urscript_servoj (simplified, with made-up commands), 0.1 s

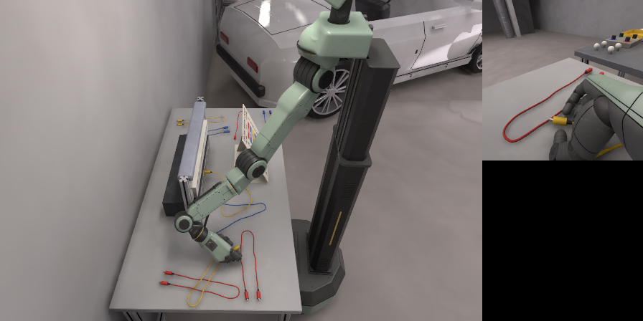R joints -38 35 37 38 -106 -79, 338 353 822, -48 -37 -80, -62 78 0, 18, tips 20 28 129, 23 78 131, 8 52 88, -13 48 76. Torso joints 730. Base. Camera 240 1040 1977, 7 -73 -68, -100 -9 -1
servoj([-0.6592, 0.6114, 0.6446, 0.6690, -1.8437, -1.3723])
rq_move(215)
set_thumb([0.020, 0.028, 0.129])
set_index([0.023, 0.078, 0.131])
set_middle([0.008, 0.052, 0.088])
set_ring([-0.013, 0.048, 0.076])
set_torso([0.730])
set_base([0.000, 0.000, 0.0000])

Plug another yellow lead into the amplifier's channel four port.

servoj([-0.6602, 0.6395, 0.6037, 0.6681, -1.8427, -1.3720])
rq_move(224)
set_thumb([0.022, 0.032, 0.128])
set_middle([0.008, 0.053, 0.089])
set_ring([-0.013, 0.048, 0.081])
set_base([0.000, 0.000, 0.0006])
